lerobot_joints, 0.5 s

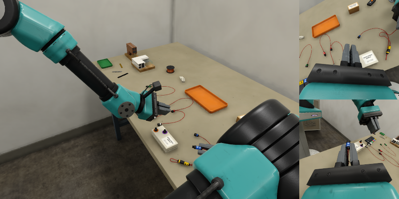R joints 22 55 76 51 102 14, 590 -298 96, -23 97 -1, 84 20 50, 9. L joints -29 50 109 -4 -29 137, 664 -121 135, 64 -60 -48, -76 -52 -38, 4. Camera 165 -393 600, 67 45 -59, 54 -84 -4
{"right_j1.pos": 21.8, "right_j2.pos": 54.6, "right_j3.pos": 75.7, "right_j4.pos": 50.9, "right_j5.pos": 101.8, "right_j6.pos": 13.8, "right_grip.pos": 10, "left_j1.pos": -29.1, "left_j2.pos": 49.9, "left_j3.pos": 109.2, "left_j4.pos": -4.3, "left_j5.pos": -28.5, "left_j6.pos": 137.0, "left_grip.pos": 4}

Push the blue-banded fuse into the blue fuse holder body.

{"right_j1.pos": 21.8, "right_j2.pos": 54.6, "right_j3.pos": 75.7, "right_j4.pos": 50.9, "right_j5.pos": 101.8, "right_j6.pos": 13.8, "right_grip.pos": 0, "left_j1.pos": -38.8, "left_j2.pos": 51.8, "left_j3.pos": 114.3, "left_j4.pos": -8.6, "left_j5.pos": -31.1, "left_j6.pos": 132.4, "left_grip.pos": 0}
